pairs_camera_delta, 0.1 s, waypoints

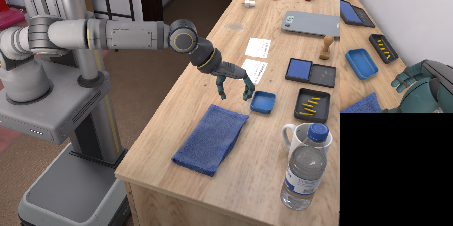R 167 -47 853, 17 74 65, 98 -4 -22, 41, tips 12 13 105, 17 66 105, 3 66 105. Camera 1411, -5 -75 -66

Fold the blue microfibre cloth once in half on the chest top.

position x=-82 y=-34 z=-16 rotation rx=+1.2 ry=+6.1 rz=+9.1 grip=+1 thumb thumb_x=+0 thumb_y=-1 thumb_z=+0 index index_x=+0 index_y=+0 index_z=+0 middle middle_x=+0 middle_y=+0 middle_z=+0
